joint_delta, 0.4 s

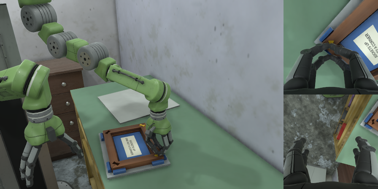R joints -13 33 49 25 129 136 52, 629 -67 206, 0 0 -100, 0 100 0, 126, tips 18 -74 147, 18 74 147, -18 74 147, -18 -74 147. L joints 13 49 18 11 28 -93 30, 654 329 44, 1 0 -100, -97 -26 -1, 0, tips 18 2 142, 18 -9 144, -18 -7 145, -18 4 145. Torso joints 776. Base. Camera 1204 -241 653, -68 61 -42, 69 73 -5

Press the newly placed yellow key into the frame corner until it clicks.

R500510490496502497502500 L498526448503485523497500t500502499i500506496m500508493r500493492 T499 B500500500
